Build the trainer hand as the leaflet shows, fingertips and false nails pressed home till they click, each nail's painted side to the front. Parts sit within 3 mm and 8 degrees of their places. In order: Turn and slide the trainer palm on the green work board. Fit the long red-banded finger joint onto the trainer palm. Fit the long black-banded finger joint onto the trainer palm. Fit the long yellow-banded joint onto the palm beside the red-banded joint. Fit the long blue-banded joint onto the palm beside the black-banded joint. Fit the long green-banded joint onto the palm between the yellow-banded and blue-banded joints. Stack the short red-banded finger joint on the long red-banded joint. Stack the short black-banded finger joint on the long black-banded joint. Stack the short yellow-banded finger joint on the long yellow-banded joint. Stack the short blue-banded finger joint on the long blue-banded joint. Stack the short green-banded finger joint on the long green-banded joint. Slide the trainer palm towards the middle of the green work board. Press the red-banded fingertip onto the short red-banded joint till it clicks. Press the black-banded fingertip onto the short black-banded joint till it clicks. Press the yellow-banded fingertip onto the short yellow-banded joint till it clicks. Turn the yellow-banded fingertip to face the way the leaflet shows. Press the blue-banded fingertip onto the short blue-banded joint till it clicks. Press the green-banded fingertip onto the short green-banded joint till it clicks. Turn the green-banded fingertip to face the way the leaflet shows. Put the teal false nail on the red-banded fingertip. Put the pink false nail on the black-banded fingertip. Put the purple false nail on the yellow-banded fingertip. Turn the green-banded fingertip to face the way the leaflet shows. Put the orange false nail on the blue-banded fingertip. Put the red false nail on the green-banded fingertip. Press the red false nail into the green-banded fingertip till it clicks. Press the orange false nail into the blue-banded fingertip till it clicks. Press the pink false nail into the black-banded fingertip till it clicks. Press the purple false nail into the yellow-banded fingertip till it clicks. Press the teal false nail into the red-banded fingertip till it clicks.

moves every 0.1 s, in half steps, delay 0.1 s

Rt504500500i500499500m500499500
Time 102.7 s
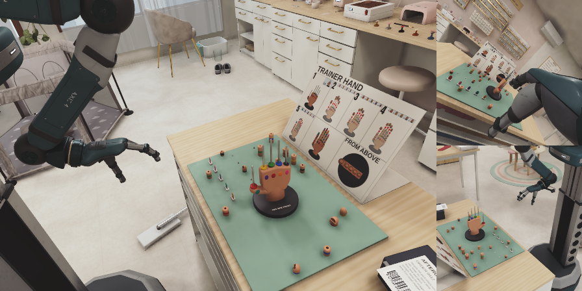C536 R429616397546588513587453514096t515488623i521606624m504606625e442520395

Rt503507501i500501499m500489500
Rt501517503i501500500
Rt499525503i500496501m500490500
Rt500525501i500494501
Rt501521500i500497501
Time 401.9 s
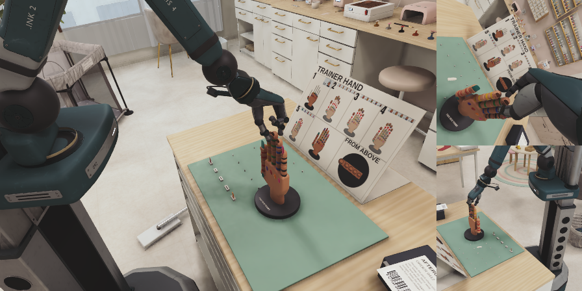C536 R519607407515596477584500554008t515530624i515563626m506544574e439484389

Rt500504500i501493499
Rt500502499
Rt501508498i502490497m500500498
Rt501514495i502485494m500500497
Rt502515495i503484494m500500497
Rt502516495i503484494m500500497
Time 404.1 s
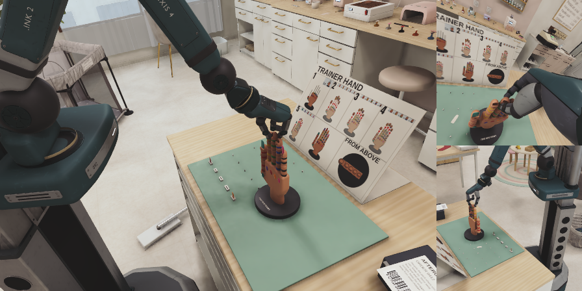C536 R519608406507595529598500478004t514533624i517559626m506545562e440484386

R498500500506506499500
R498500502502502500500
hold
hold
R500500500500500500500
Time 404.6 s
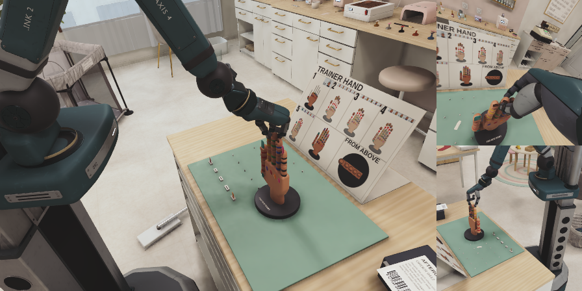C536 R519608406509594533596500473004t515533623i517560626m506545562e440484386

hold
hold
hold
R500500500
hold
Rt505514495i501484494
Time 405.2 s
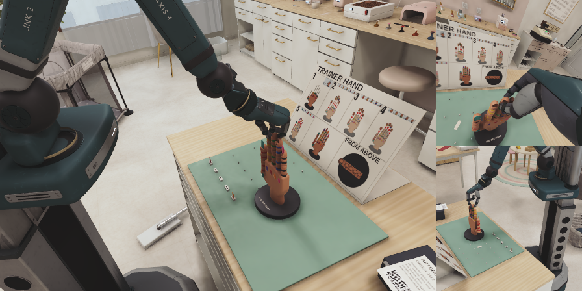C536 R519608406509594533596500473004t516533624i517559626m506545562e440484386

hold
Rt503510497i501489496
Rt500503499i501497499
Rt499499500i501501500
Rt499497500i501503500
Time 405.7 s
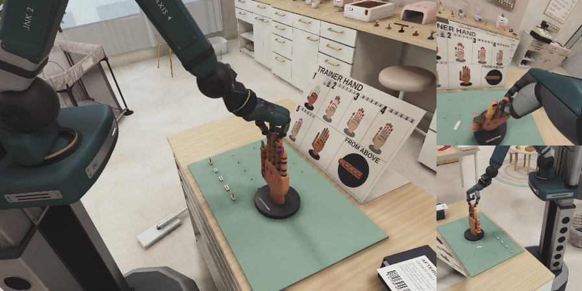C536 R519608406509594533596500473005t517532624i516560626m506545562e440484386

Rt499495500i501505500
hold
Rt500498500i500504500m500499502
Rt499499500i499502500m500499506
R500500500498498500500
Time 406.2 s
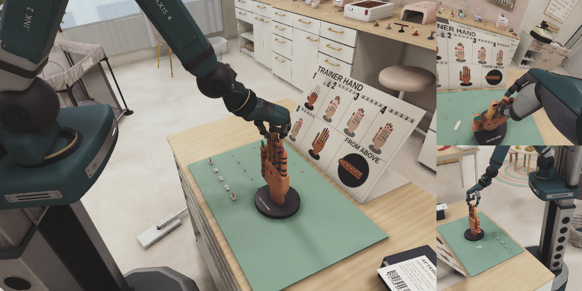C536 R519608406509594533596500473012t516528624i517566626m506544563e440484386

R500500502494492501500m500500506
R501498506488486501500t500499501i499500500m500501504
R500498504486482503500m500501504
R502498502488484503500m500500502
Rm500500502
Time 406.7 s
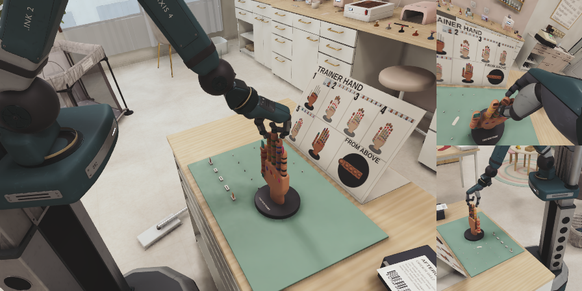C536 R519608406505597526599500483014t515526625i515567626m506545571e440484386

R500500502498498500500m500500502
Rm500500502
hold
R500496500m500499501
R500476500
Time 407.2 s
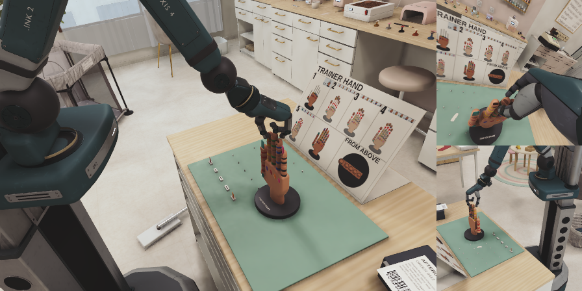C536 R519607407504597524599500485014t515526625i515567626m506544574e440484386

R500460502498498500500
R497462510496492500500
R496478522492484499500
R497492536488476499500
R496502547484470499500
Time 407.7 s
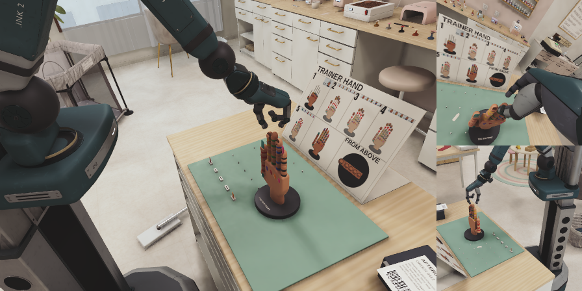C536 R518600410502598519600499496013t515526625i515567626m506543574e435481387

R494506551482466498500
R494508551484466497500
R495506553484466497500
R493506553484466497500
R493506553484466495500
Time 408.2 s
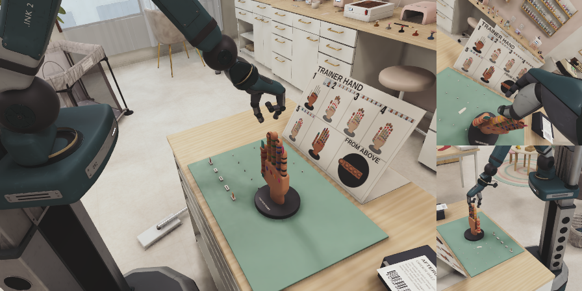C536 R517602422501600504596498526013t515526625i515567626m506543574e436483392

R492508551484466495500
R492508547486470497500
R494506541488474497500
R496502524
R499500510
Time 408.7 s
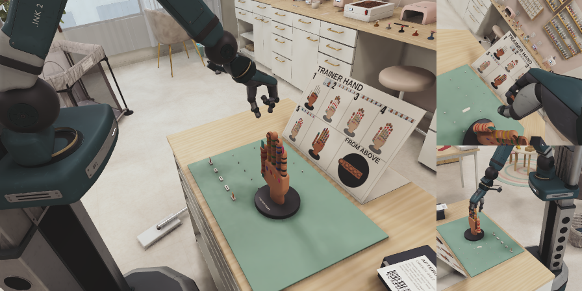C536 R516604432504600492587500549013t515526625i515567626m506543574e437484397

hold
R500500502500500500500
Ri500501500
Rt499495501i499507501
Rt500483502i499520502
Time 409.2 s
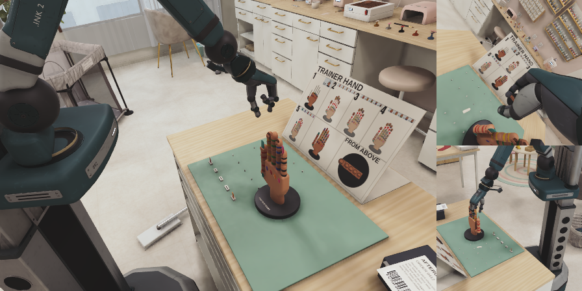C536 R516604433504600492587500549015t515526625i515568626m506543574e438484397

Rt500473501i499530500
Rt501470499i501528498
Rt500475496i501520496
hold
hold
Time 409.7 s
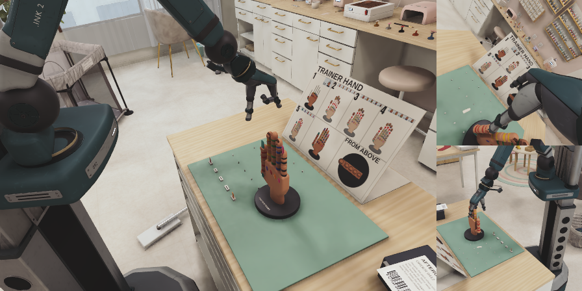C536 R516604433504600492587500549068t515490624i515604624m506543574e437484397

Rt500498499
Ri500501500
hold
hold
R500520500498494496500t500504501i500498501
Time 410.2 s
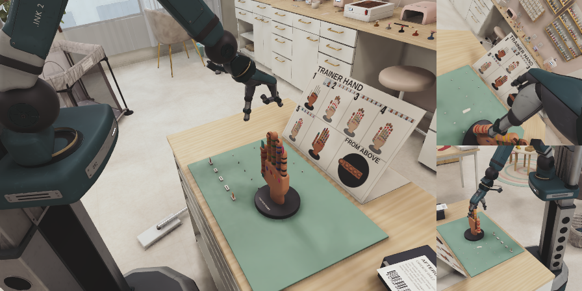C536 R516604433504600492587500549071t515488623i515606624m506543574e437484397

R500546502493488495500t500516501i500488502
R503574506489482491500t500517498
R505590508487476487500t500515495i500487500
R503600508485474485500t500512488i500489492
R503602508485474485500t501511485i500489487
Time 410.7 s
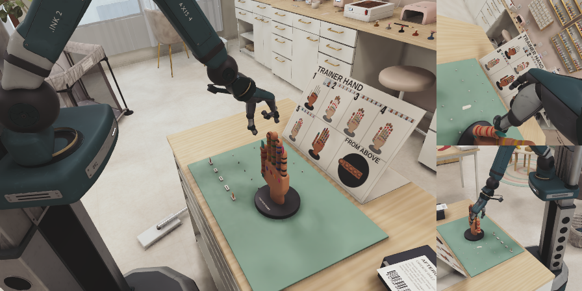C536 R517622434515598485578498563042t515508619i515588624m506543574e449495403

R503604508485474485500t501512488i501489484
R501604508485474485500t501512493i501490489
R501602508487476485500i501490494
R501594508487478485500i501492498
R501576506489482489500t500501499
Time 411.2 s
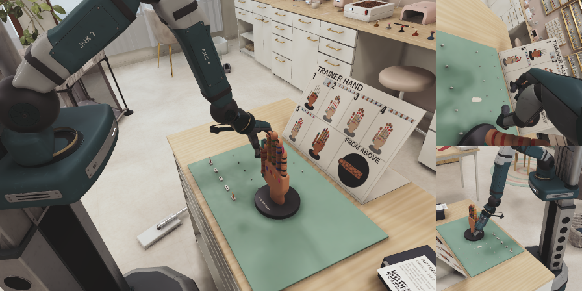C536 R518649435531592477561499579019t517524607i517572608m506543574e462515411

R501552506491486491500t500499500
R500526504t500499500
Rt500498500i500499500
R500500500t500502499i500497499m500500498
R500500500t500501500i500500501m499500500
Ri500501500m500500501
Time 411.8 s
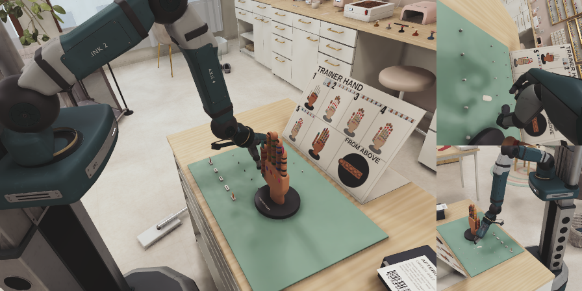C536 R519656436536590475556500583017t517524606i517568608m506543573e465522412

Rm500500501
R500502500
R500516500
R498534500
R498544500
R498548500
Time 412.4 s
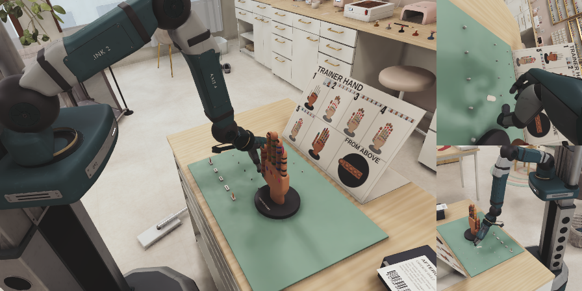C536 R519662436536590475556500583017t517524606i517570607m506543574e467527413

R500542500
R498536500
R500520500
R500508502
hold
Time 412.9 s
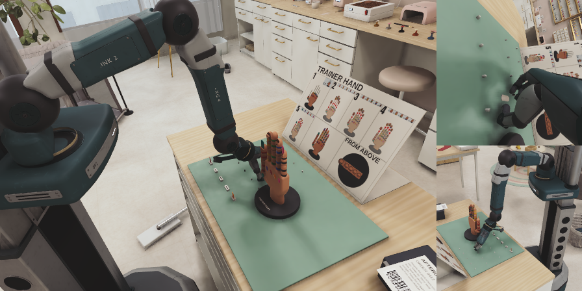C536 R519669436536590476556500583017t517524606i517569607m506543574e469534414

hold
Rt501505500i500496501
hold
Ri500496501
Ri501495500
Rt501502500i501495500
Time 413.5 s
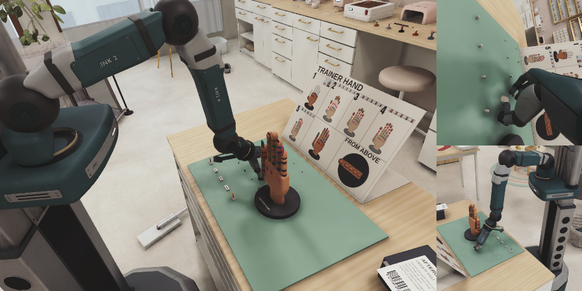C536 R519669436536590476556499583011t517529606i517567608m506543574e469534414

Rt500502500i500495500
Rt500497500i501495500
Ri500495500
Ri501495500
Ri501495500
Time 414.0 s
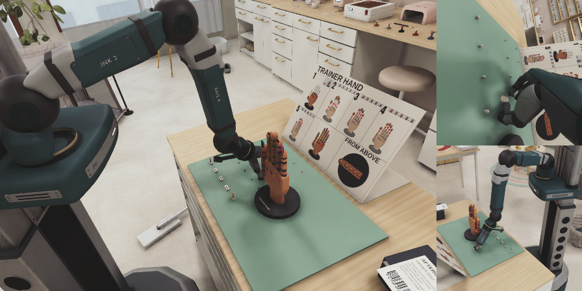C536 R519669436536590476556499583010t517527606i518561608m506543574e469534414

Ri501495500
Ri501495500
Ri500495500
Ri500495500
Ri500495500
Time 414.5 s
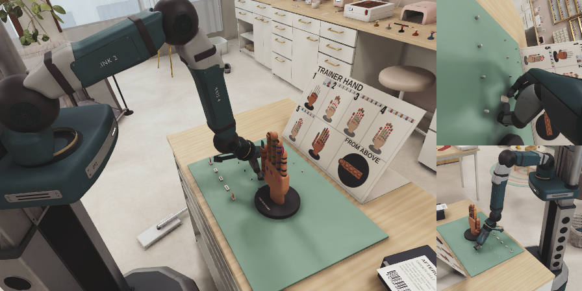C536 R519669436536590476556499583008t517527606i519555608m506543574e469534414

Rt500501500i500499500
Rt500504499i500498499m500500499
Rt500505499i500497499m500500497
hold
Rt500503499m500500497
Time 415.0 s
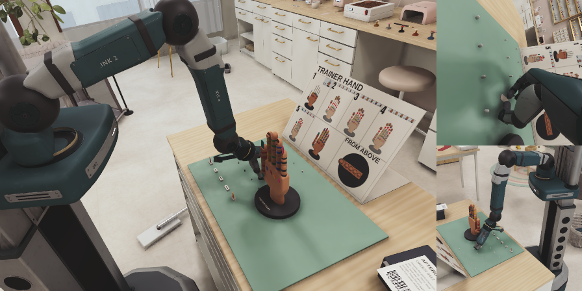C536 R519669436536590476556499583002t518531606i519553607m506543572e469534414

Rt500503499i500497499m500500497
Rm500500497
Ri501496499m500500497
Rm500500497
Rm500500497
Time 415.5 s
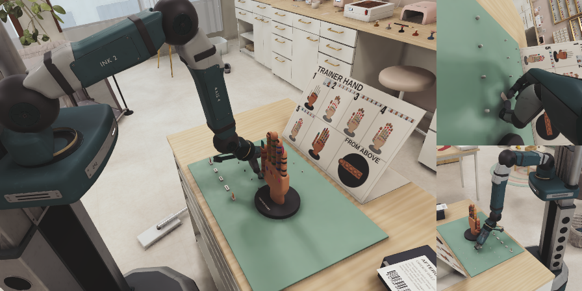C536 R519669436536590476556499583001t518532606i519553608m506543567e468534414

hold
hold
R498504504498498500500i500496498m500501499
R497504510
R497504514500496500500
R497504514
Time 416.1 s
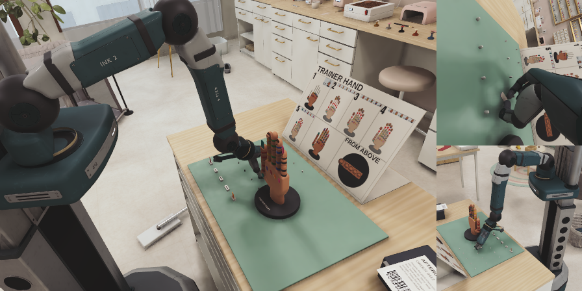C536 R519669438537590476555500583002t518532606i519553608m507544565e468534415

R499504512504504504500
R499504508509512509500
R500504504513520513500
R500504500515524515500
R500504498518526517500
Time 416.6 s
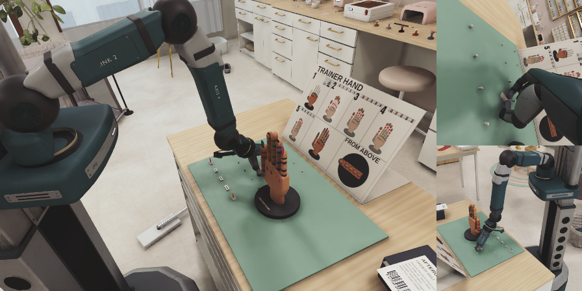C536 R518669440529594480563498578002t517532606i519553608m507544565e468534416

R500504498518528517500
R500504498517528515500
R500504498517528515500
R500504498515528515500
R500504498515528515500
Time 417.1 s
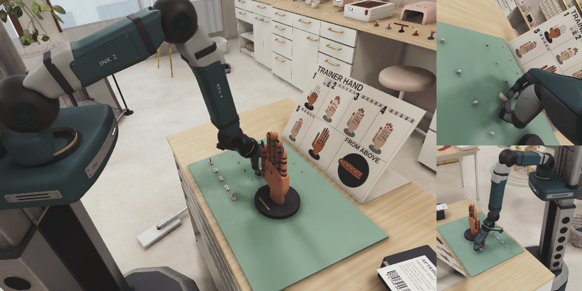C536 R518669440512599490580497560002t517532606i519553608m507544565e468533414

R500504498515528515500
R500502498515526515500t500502500i500497500
R500500498509518509500i500498500
Rt500502500
R500500498t500503499
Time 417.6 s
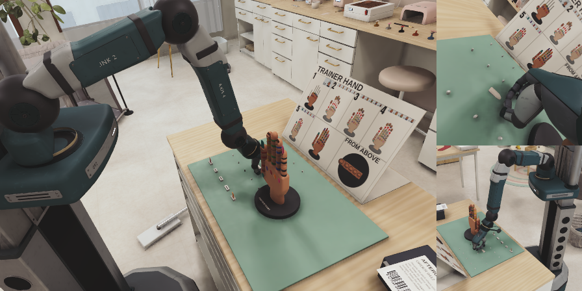C536 R517670441500600500591500542000t518535605i520548606m507544565e469533413

R500500500500500500500
Rt500501500i500502500m500500501
Rt500496502i499510501m500500502
Rt500494500i498514501m500499507
Rt500492502i498515501m500499505
Rt500493502i498514501m500500503
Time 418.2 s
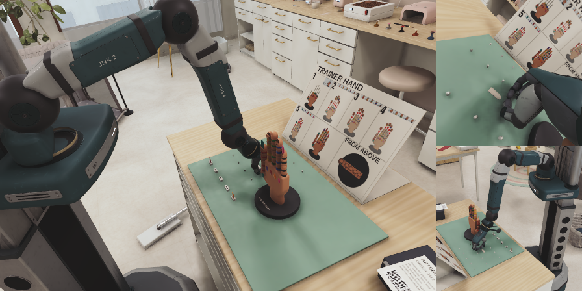C536 R517670441500600500591500542004t517532606i519558607m507543569e469533413

Rt500496501i498511501m500500502
Rm500500504
Rt500498500i500501500
hold
Rt500502499i500498500
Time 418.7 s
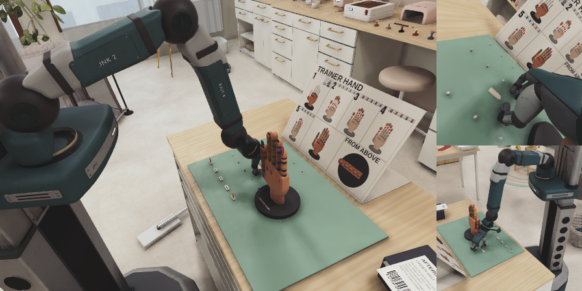C536 R517670441500600500591500542014t518527607i517569607m507543574e469533413

R500492500t500504498i500497499m500500497
R500480498t500504499
R500462498m500500497
R500448498t500497501i500500501m500500499
R500448500m500500503
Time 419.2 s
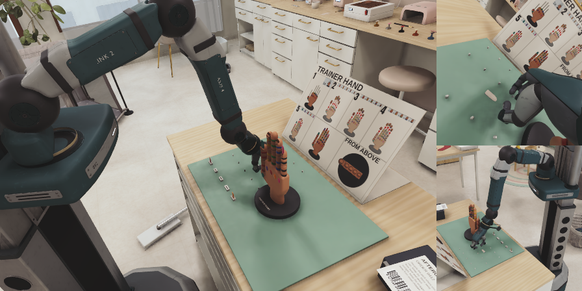C536 R517663440500600500591500542010t518530606i517567607m507543571e467527413

R500458500
R500474500
hold
hold
hold
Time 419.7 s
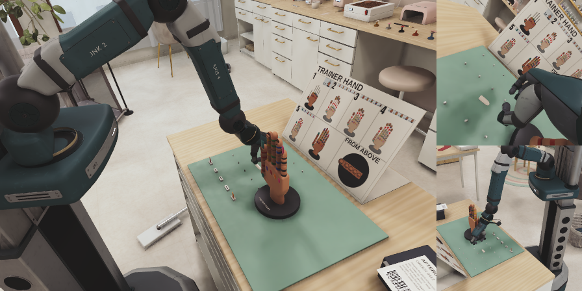C536 R517657440500600500591500542013t517527606i517567608m507543574e465521412

R510500497500502500500t499496500i499503500
R518500496
R516500497
Ri500501500
hold
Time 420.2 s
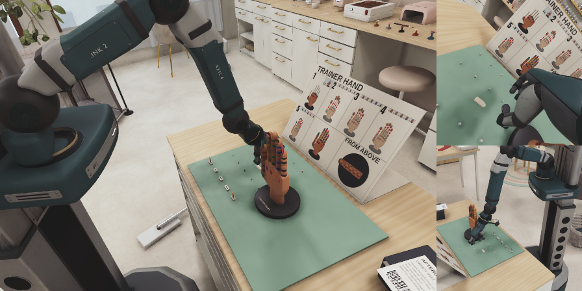C536 R520657440500600500591500541018t517523606i517570608m507543574e466522411

hold
R489510507500498500500t501505500i501495500
R477522516500496500500
R472532521500494500500
R472534521500494498500i500498500
R474536518500494500500t500501500
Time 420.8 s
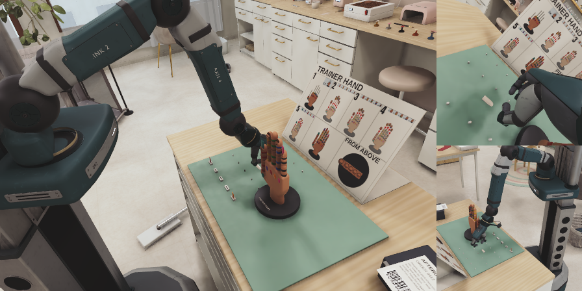C536 R515661443500600500590500544011t517528606i518565608m507543574e466526414

R479536514500496500500t500498500i500499500
R487530507t500500499i501496499m500500498
R494520503t500500499i500499500m499500500
R498514502t500503499i500498499m500500498
R500510502t500501501i499502501m500500501
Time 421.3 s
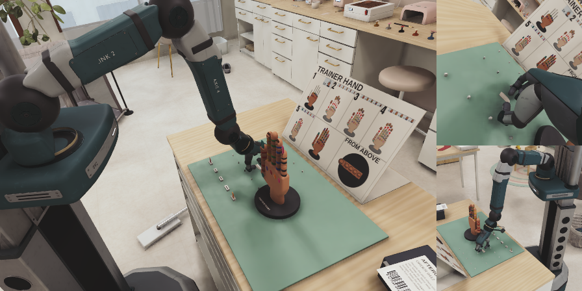C536 R512669445500600500589500546010t517528605i518563607m506543573e467532417

R500506500
hold
hold
R500502500i500502501
hold
Ri499503501
Rt500505500i500496501
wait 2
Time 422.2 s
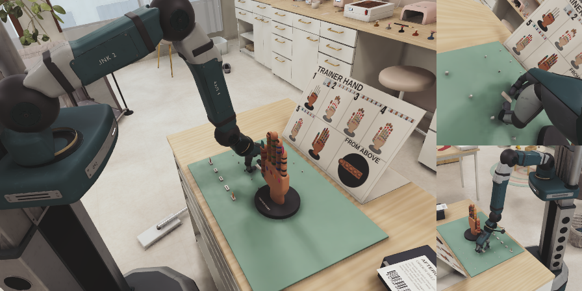C536 R512670445500600500589500546007t517531606i518563608m506543574e467532417

Rt500503500i500495500
Ri501495500
Ri501495500
Rt500496500i500495500
Rt500497500i500499500
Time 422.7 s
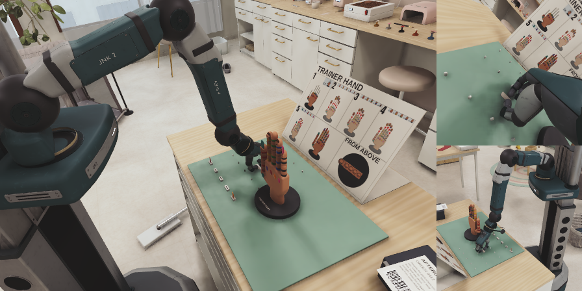C536 R512669445500600500589500546000t517535607i519557608m506543574e467532417

Rt500501499i500498499m500500499
Rt501504498i501497498m500500497
hold
Rt501503499m500500497
Rm500500497
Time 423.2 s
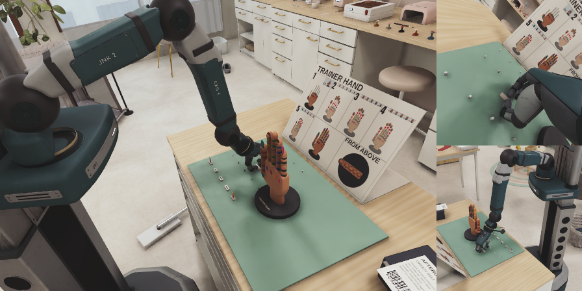C536 R512670445500600500589500546000t518534606i519556607m506543571e467532417

Rt500504499m500500497
Rm500500497
hold
Rm500500497
hold
hold
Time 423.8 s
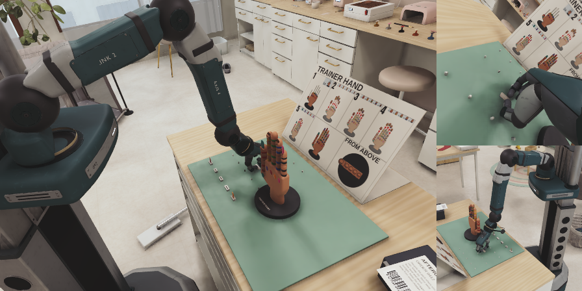C536 R512670445500600500589500546000t518535606i519556607m507543566e467532417

R500498500m500501499
R500494500
R500490500t500503499
R498486500t500502499i500498499m500500501
R500480500m500500502
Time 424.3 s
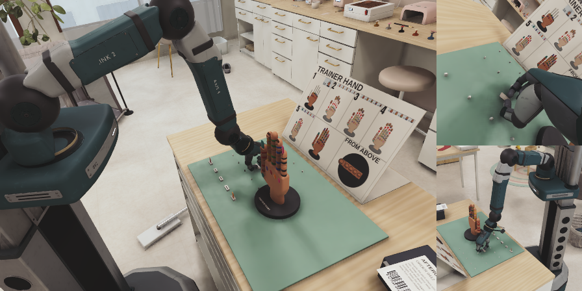C536 R512668445500600500589500546001t518534607i519556608m507544565e466531417

R500472500
R500468500m500500502
R500470500
R500482500
hold
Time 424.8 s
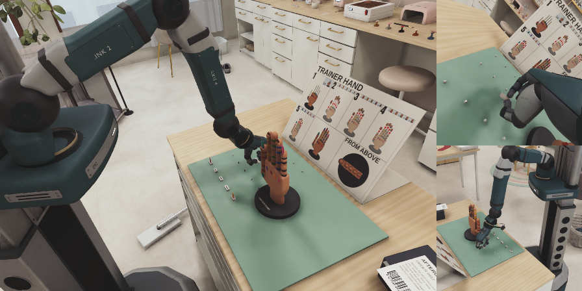C536 R512661445500600500589500546001t518534607i519556608m507544567e464525416

hold
hold
hold
R500478500
R500452498
R500420498500498498500
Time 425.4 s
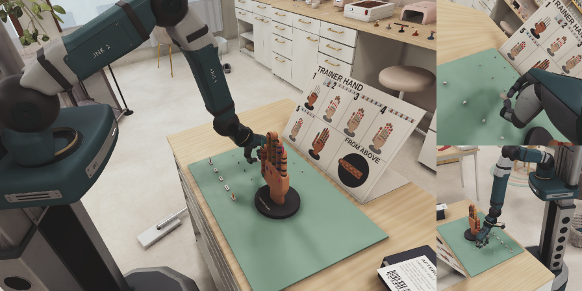C536 R512658445500600500589500546001t518534607i519556608m507544567e463520415

R501400494497496494500
R505388484495488484500
R507386471490478473500
R510396457482470459500
R511410447475466448500t500503498i500497499
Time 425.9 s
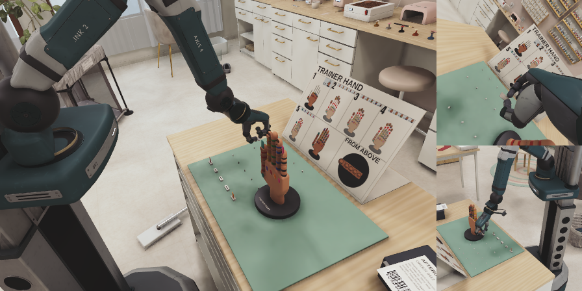C536 R513631441515599496582490557001t518534607i519556608m507544567e452499407

R511422443471466442500t500504498m500500499
R509426441467470441500i501496499m500500498
R507430441463474441500
R507432441458478439500i501496498m500500498
R507438441456482438500
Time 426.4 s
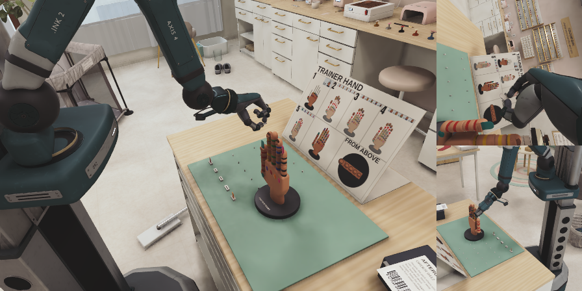C536 R517610426564575481553475581000t517535606i519556609m507544566e446491400

R505446441454488438500
R505458441452492440500
R503470446453498444500
R504486451459502449500
R503500462466504459500
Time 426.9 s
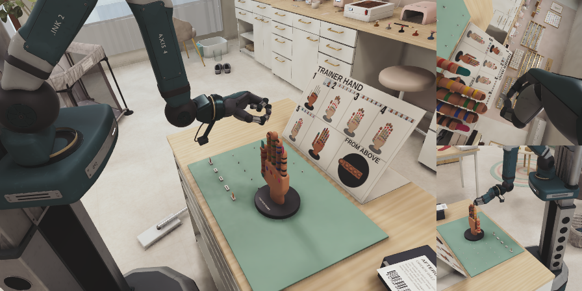C536 R519596412592523469534488593000t517535606i519556608m507544565e453497398

R503514472475504472500
R502520482484504483500
R501516492493502491500
Rt501502499i500497499m500500501
R500502498m500500502
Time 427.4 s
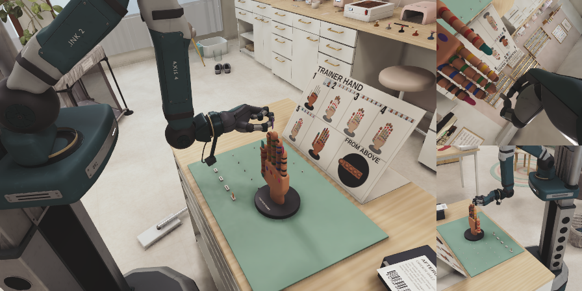C536 R520598407594500465535496594000t517535606i519556608m507544565e461506398

hold
Rm500500502
R500500500
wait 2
R498504500
R496510502
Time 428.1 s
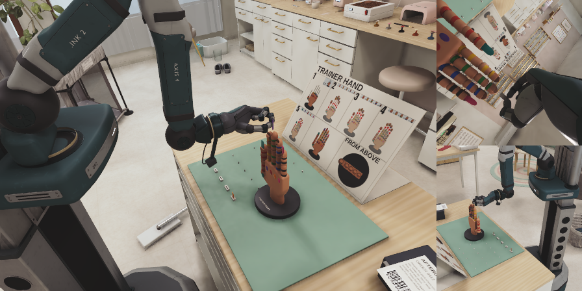C536 R519598407594500465535496594001t518534607i519556609m507544567e461507398

R496514502
R498514500500500500500
R500514500
R504514498
R504514498
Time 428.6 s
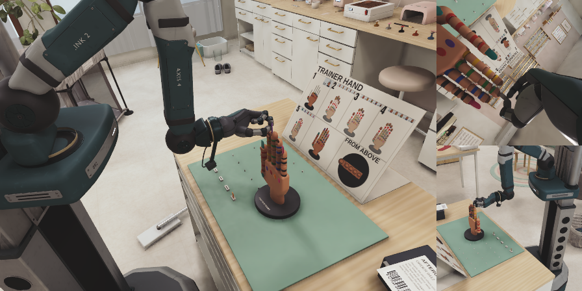C536 R519602407594500465535496594001t518534607i519556609m507544567e464510399

R502512500
R500508500
hold
hold
Rt500502499i501498498
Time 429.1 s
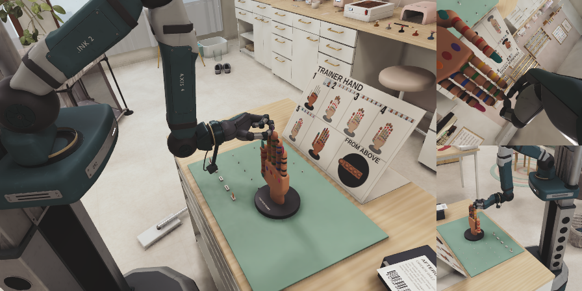C536 R519604407594500465535496594000t518534607i519556609m507544567e465512399

Rt500501500i500499500
Rt500499500i500501500
Rt500496501i499503500
Rt500494502i499506500
Rt500497500i499508500m500500502
